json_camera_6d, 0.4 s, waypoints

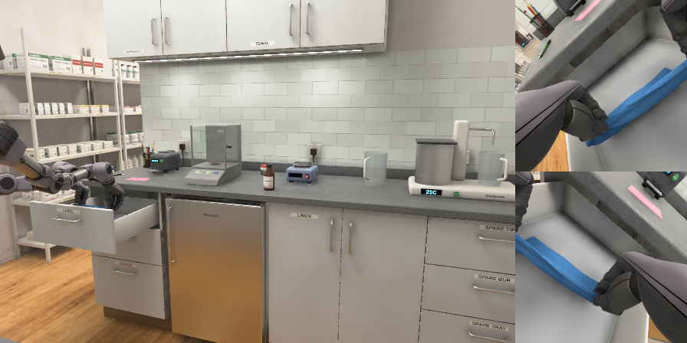R -746 188 1922, -7 100 0, 28 2 96, 0, tips 14 37 124, 21 49 125, 5 49 126, -11 47 121, -28 49 110. L -931 177 1988, -4 100 8, -39 6 -92, 0, tips 13 -41 124, 21 -51 126, 5 -50 127, -11 -47 122, -28 -49 110. Base. Camera 1328, -1 -98 -18
{"right": {"position": [-0.746, 0.188, 1.922], "rotation": [-0.956, -0.069, 0.285, 0.284, 0.017, 0.959], "gripper": 0.000, "thumb": [0.014, 0.037, 0.124], "index": [0.021, 0.049, 0.125], "middle": [0.005, 0.049, 0.126], "ring": [-0.011, 0.047, 0.121], "little": [-0.028, 0.049, 0.110]}, "left": {"position": [-0.931, 0.177, 1.988], "rotation": [0.919, 0.070, -0.388, -0.392, 0.056, -0.918], "gripper": 0.000, "thumb": [0.013, -0.041, 0.124], "index": [0.021, -0.051, 0.126], "middle": [0.005, -0.050, 0.127], "ring": [-0.011, -0.047, 0.122], "little": [-0.028, -0.049, 0.110]}, "base": [0.000, 0.000, 0.000]}

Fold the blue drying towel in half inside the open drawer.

{"right": {"position": [-0.761, 0.232, 1.886], "rotation": [-0.954, -0.071, 0.291, 0.271, 0.206, 0.940], "gripper": 0.000, "thumb": [0.021, 0.080, 0.100], "index": [0.019, 0.024, 0.112], "middle": [0.005, 0.035, 0.118], "ring": [-0.010, 0.047, 0.121], "little": [-0.029, 0.049, 0.110]}, "left": {"position": [-0.947, 0.221, 1.952], "rotation": [0.919, 0.053, -0.391, -0.380, -0.142, -0.914], "gripper": 0.000, "thumb": [0.022, -0.082, 0.099], "index": [0.019, -0.026, 0.113], "middle": [0.005, -0.035, 0.118], "ring": [-0.010, -0.048, 0.122], "little": [-0.029, -0.048, 0.110]}, "base": [0.000, 0.000, 0.000]}
